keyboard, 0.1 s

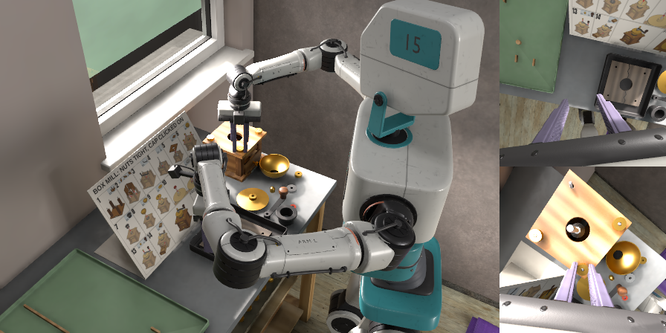R -29 1087 1366, 0 100 0, 100 0 -5, 23. L -91 1017 919, 0 100 0, 19 0 98, 61. Base. Camera 1215, 0 65 76, 100 0 0

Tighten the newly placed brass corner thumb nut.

R> e12 x23
